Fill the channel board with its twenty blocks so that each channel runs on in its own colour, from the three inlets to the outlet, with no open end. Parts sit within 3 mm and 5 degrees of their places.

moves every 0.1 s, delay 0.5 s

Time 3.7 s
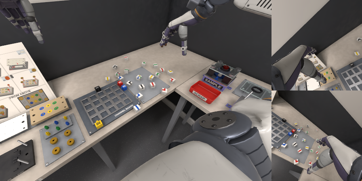C545 R542549366500600500439500579096t515488623i521606624m504606625r487607622l472604602e619516294 L422530347500600500561500421096t515512623i521394624m504394625r487393622l472396602e406517259

hold
R500498500 L500498500
R500491500e500492500 L500492500e500492500
R500483500e500483500 L500483500e500483500
R500475500e500476500 L500474500e501475500
R500472500e499475501 L500471500e502473500
R500472500e499476501 L500472500e502474500
R500476500e500477500 L500476500e500477500
R500478500e500477500 L500478500e499478500
R500477500e500477500 L500478500e499477500
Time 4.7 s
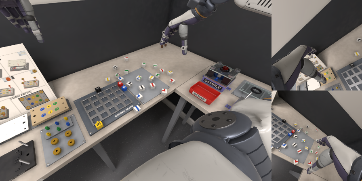C545 R542548365500600500439500579096t515488623i521606624m504606625r487607622l472604602e619516294 L422529347500600500561500421096t515512623i521394624m504394625r487393622l472396602e406517259

R500476500e500476500 L500477500e500477500
R500479500e500477500 L500479500e499478500
R500487500e501480499 L500486500e497483500
R500495500
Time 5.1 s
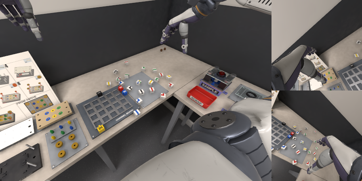C545 R542547366500600500439500579096t515488623i521606624m504606625r487607622l472604602e619515294 L422528347500600500561500421096t515512623i521394624m504394625r487393622l472396602e406516259

hold
hold
hold
hold
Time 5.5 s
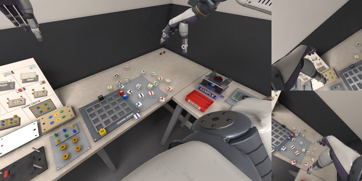C545 R542547366500600500439500579096t515488623i521606624m504606625r487607622l472604602e619516294 L422528347500600500561500421096t515512623i521394624m504394625r487393622l472396602e406516259

hold
B500492509
B500478524
B500461541
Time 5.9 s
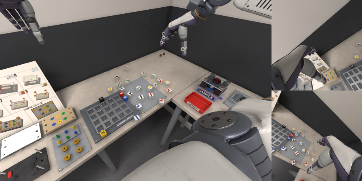C545 R542549366500600500439500579096t515488623i521606624m504606625r487607622l472604602e619516294 L422530347500600500561500421096t515512623i521394624m504394625r487393622l472396602e405517259

B498450553
B496445558
B495448555
B494459545
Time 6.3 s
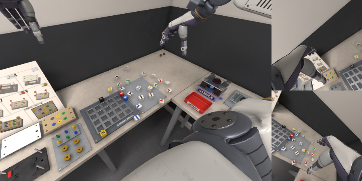C545 R542549366500600500439500579096t515488623i521606624m504606625r487607622l472604602e619516294 L422530347500600500561500421096t515512623i521394624m504394625r487393622l472396602e406517259

B495474530
hold
hold
hold
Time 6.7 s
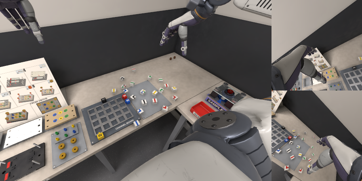C545 R542549365500600500439500579096t515488623i521606624m504606625r487607622l472604602e618516294 L422530347500600500561500421096t515512623i521394624m504394625r487393622l472396602e405517258

hold
hold
hold
hold
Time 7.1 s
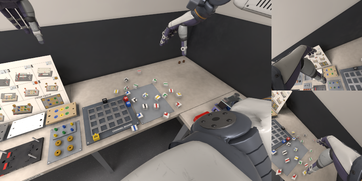C545 R542549365500600500439500579096t515488623i521606624m504606625r487607622l472604602e618516294 L422530347500600500561500421096t515512623i521394624m504394625r487393622l472396602e405517258

hold
hold
hold
hold
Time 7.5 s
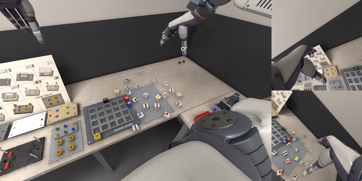C545 R542549366500600500439500579096t515488623i521606624m504606625r487607622l472604602e619516294 L422530347500600500561500421096t515512623i521394624m504394625r487393622l472396602e406517259

hold
hold
Ri501500500r500487501l500497502
Ri502500500m501500500r500460494l502476507
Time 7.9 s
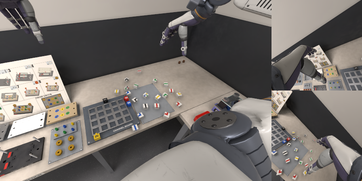C545 R542549366500600500439500579096t515488623i521606624m504606625r487607622l472604602e619516294 L422530347500600500561500421096t515512623i521394624m504394625r487393622l472396602e406517259

Ri502500500m502500500r502439468l506444494
Rm502500500r503450451l507439465
Rr502476453l504463454
Rr501496474l501491465
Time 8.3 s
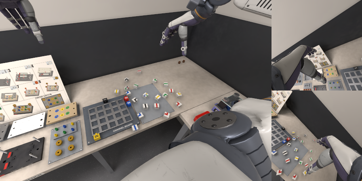C545 R542549366500600500439500579096t515488623i521606624m504606625r487607622l472604602e619516294 L422530347500600500561500421096t515512623i521394624m504394625r487393622l472396602e405517259

Rr500500491l500500488
Rt500502501i501497501m500498500r500500498l501501495
R502508499500495500500t500512501i500485501m500488500
R505519498500489500500t500511501
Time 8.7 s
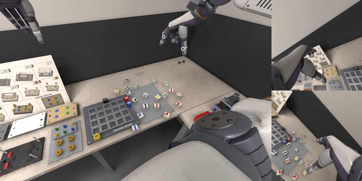C545 R542549366500600500439500579096t515488623i523606624m506606625r489544592l477548596e619516294 L422530347500600500561500421096t515512623i521394624m504394625r487393622l472396602e406517259

R509533497500483500500t500513501i500489500m500488500
R513543496500480500500t500512500i500490500m500488500
R514549494500479500500t500512500i500489500m500488500
R515550494500479500500t500511500i500489500m500488500
